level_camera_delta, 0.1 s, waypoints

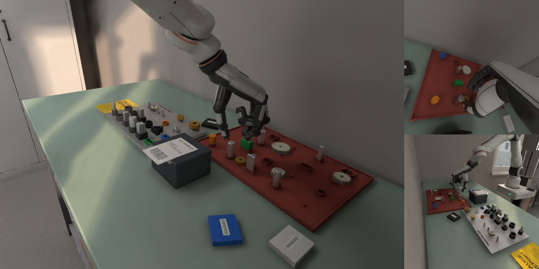R 103 298 591, -1 100 0, 99 1 16, 36, tips 22 38 177, 33 95 178, 9 95 178, -14 57 94, -30 55 85. Base. Camera 394, 2 46 89, 100 -3 0

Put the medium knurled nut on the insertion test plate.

R514508480500493499499t500500500i500500500m500500500r500500500l501500500 B500500500
